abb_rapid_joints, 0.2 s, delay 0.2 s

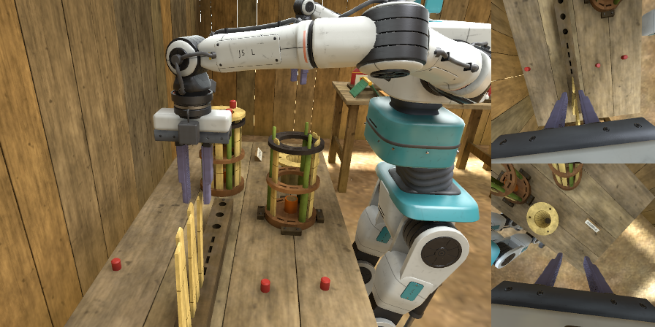R joints 118 90 -95 118 101 -110 -1, 321 -430 348, 0 0 -100, 51 -86 0, 54. L joints 112 46 -121 70 110 -82 -72, 553 376 273, 0 0 -100, -100 0 0, 28. Torso joints 389. Base. Camera 419 957 608, 7 -91 -41, -100 -8 2
T_ROB_R: MoveAbsJ [117.5,90.2,-94.7,118.1,100.9,-110.0,-1.0], vmax, fine, tool0;
T_ROB_R: g_MoveTo 53.5;
T_ROB_L: MoveAbsJ [111.7,46.0,-120.9,69.7,109.6,-81.7,-72.0], vmax, fine, tool0;
T_ROB_L: g_MoveTo 28.0;
Set_torso [389.1];
Set_base [0.0,0.0,0.0];

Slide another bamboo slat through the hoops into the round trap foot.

T_ROB_L: MoveAbsJ [111.7,46.0,-120.9,69.8,109.6,-81.7,-71.9], vmax, fine, tool0;
T_ROB_L: g_MoveTo 0.0;
Set_base [0.1,0.0,0.0];
